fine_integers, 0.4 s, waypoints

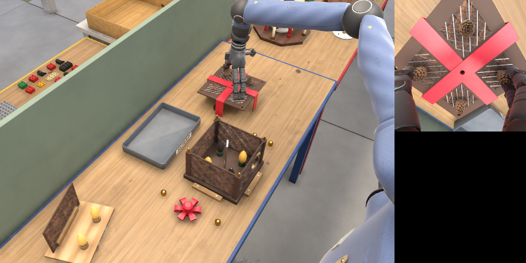R 846 -652 107, 2 6 -100, -78 62 2, 152, tips 0 -98 172, 15 100 172, -15 97 174. Base. Camera 172 504 1161, 41 -56 -72, -79 -61 2
84598,-65190,10652,-13404,27895,749,15230,0,-9802,17220,1517,9985,17205,-1517,9672,17369,0,0,0

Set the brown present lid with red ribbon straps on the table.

84463,-65139,6420,-13383,27874,742,15230,0,-7502,18019,1517,7686,18004,-1517,8720,17720,-1,2,2
